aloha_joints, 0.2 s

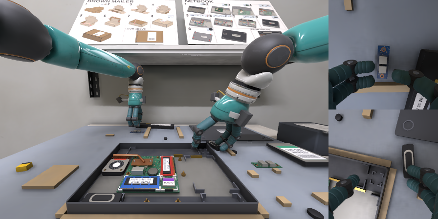R joints 104 74 -84 127 68 -58 160, 489 -131 837, 35 25 -90, 28 -95 -15, 72, tips 0 -45 145, 12 44 146, -12 44 147. L joints 110 35 -77 47 -88 87 31, 666 121 838, 0 0 -100, 100 -7 0, 22, tips 0 20 130, 12 -19 131, -12 -19 131. Torso joints 393. Base. Head 0 8. Camera 189 0 978, 99 0 -14, 0 -100 0
[1.925, 0.614, -1.345, 0.816, -1.536, 1.511, 0.544, 0.17, 0.000, 0.020, 0.130, 0.012, -0.019, 0.131, -0.012, -0.019, 0.131, 1.812, 1.292, -1.461, 2.220, 1.182, -1.017, 2.796, 0.57, 0.000, -0.045, 0.145, 0.012, 0.044, 0.146, -0.012, 0.044, 0.147, 0.393, 0.000, 0.000, 0.000, -0.002, 0.138]

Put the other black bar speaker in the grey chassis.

[1.925, 0.615, -1.345, 0.815, -1.536, 1.511, 0.543, 0.18, 0.000, 0.021, 0.130, 0.012, -0.019, 0.131, -0.012, -0.019, 0.131, 1.810, 1.286, -1.460, 2.204, 1.186, -1.012, 2.785, 0.56, 0.000, -0.043, 0.143, 0.012, 0.042, 0.144, -0.012, 0.042, 0.144, 0.393, 0.000, 0.000, 0.000, -0.001, 0.139]
